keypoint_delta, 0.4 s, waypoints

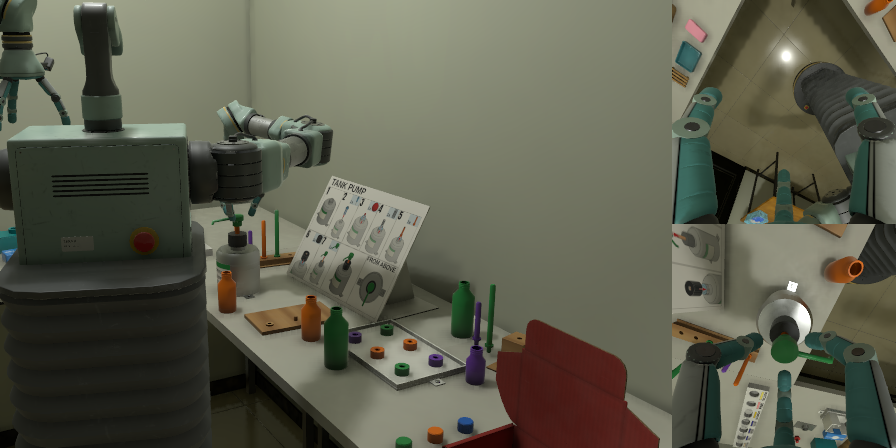R -249 478 1873, 0 100 0, -95 0 -30, 55, tips 0 -35 146, 31 18 146, -30 18 146. L -658 214 1606, 0 100 0, 98 0 19, 142, tips 0 82 147, 71 -41 147, -71 -41 147. Base. Camera 687, 0 26 97, 100 -1 0

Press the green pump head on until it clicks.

R500434500523501508476501493t500488501i511506500m489505501 L500500500 B500500500
